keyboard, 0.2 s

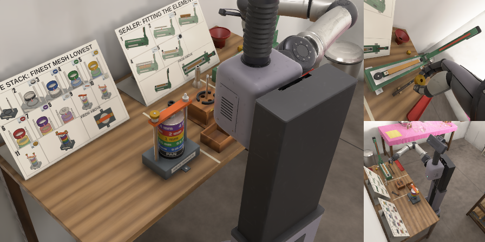R 241 828 1436, 0 100 0, 39 0 92, 23, tips 13 21 104, 20 56 105, 5 56 105, -8 36 47. Base. Camera 1054, 0 65 76, 100 -1 0

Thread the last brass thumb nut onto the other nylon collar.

> a1 f1 w1 x15 B -6 -1 1.1
